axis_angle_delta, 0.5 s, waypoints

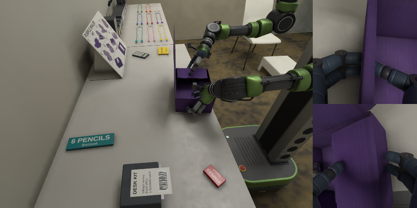R 534 -102 74, 52 29 -80, -17 -89 -43, 66, tips 0 -43 141, 12 40 142, -12 41 142. L 585 112 21, 60 -12 -79, -17 -99 1, 5, tips 0 11 128, 12 -11 130, -12 -11 129. Base. Camera 754 655 571, -4 -73 -68, -100 8 -3

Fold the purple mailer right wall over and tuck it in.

right position: 0.2 0.4 -1.1; rotation: -0.95 0.32 0.03 16.9; gripper: 6.4; thumb: 0.0 0.1 0.0; index: 0.0 0.0 0.0; middle: 0.0 -0.1 -0.1
left position: -0.1 0.0 -1.1; rotation: -0.47 -0.83 -0.31 0.9; gripper: 0.0; thumb: 0.0 -0.6 -0.3; index: 0.0 0.6 -0.2; middle: 0.0 0.4 -0.2
base: 0.0 0.0 0.0
